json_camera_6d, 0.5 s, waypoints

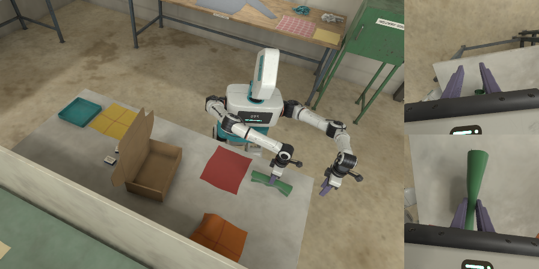R 385 251 1466, -7 65 76, -43 66 -61, 21. L 619 284 1362, -7 65 75, -44 66 -61, 40. Base. Camera 1327, 7 -65 -75
{"right": {"position": [0.385, 0.251, 1.466], "rotation": [0.898, 0.368, -0.240, -0.434, 0.663, -0.610], "gripper": 0.021}, "left": {"position": [0.619, 0.284, 1.362], "rotation": [0.896, 0.373, -0.241, -0.439, 0.658, -0.612], "gripper": 0.040}, "base": [0.000, 0.000, 0.000]}

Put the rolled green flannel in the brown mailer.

{"right": {"position": [0.331, 0.207, 1.420], "rotation": [0.764, 0.520, -0.382, -0.641, 0.549, -0.536], "gripper": 0.014}, "left": {"position": [0.619, 0.284, 1.362], "rotation": [0.896, 0.373, -0.242, -0.439, 0.657, -0.613], "gripper": 0.040}, "base": [0.000, 0.000, 0.000]}
